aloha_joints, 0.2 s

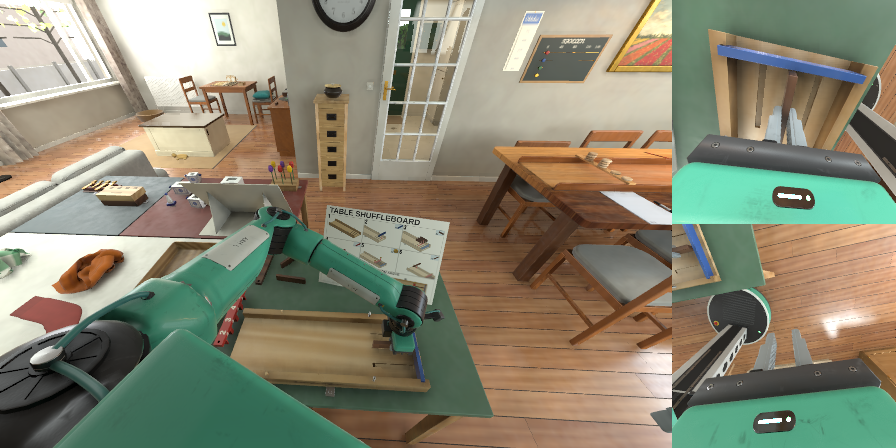R joints 64 80 -51 135 96 -102 31, 384 -358 340, 0 1 -100, 40 -92 -1, 24. L joints 71 19 -105 104 -113 75 25, 446 4 55, -1 1 -100, -92 -40 0, 9. Torso joints 739. Base. Head 26 40. Camera 131 35 739, 69 33 -65, 43 -90 0
[1.240, 0.323, -1.834, 1.818, -1.976, 1.316, 0.432, 0.08, 1.109, 1.388, -0.898, 2.359, 1.668, -1.774, 0.547, 0.22, 0.739, 0.000, 0.000, 0.000, 0.449, 0.701]

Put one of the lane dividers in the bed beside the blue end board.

[1.235, 0.310, -1.844, 1.797, -1.965, 1.329, 0.417, 0.00, 1.109, 1.388, -0.898, 2.359, 1.668, -1.774, 0.546, 0.22, 0.739, 0.000, 0.000, 0.000, 0.447, 0.701]
